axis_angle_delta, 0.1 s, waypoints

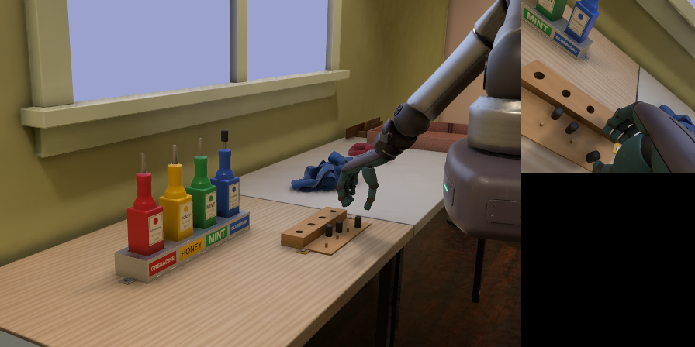R 329 -474 66, 0 0 -100, 95 -31 0, 38, tips 15 20 124, 21 73 125, 4 73 125, -13 74 122, -27 76 110. Base. Camera 190 869 458, 26 -94 -24, -96 -27 1

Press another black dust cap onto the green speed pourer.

position: -0.6 -0.3 -1.2; rotation: 0.11 0.19 0.97 0.3; gripper: 3.9; thumb: 0.0 -0.1 0.0; index: 0.1 0.1 0.0; middle: 0.0 0.0 0.0; ring: 0.0 0.0 0.0; little: 0.0 0.0 0.0
base: -0.1 -0.1 0.0
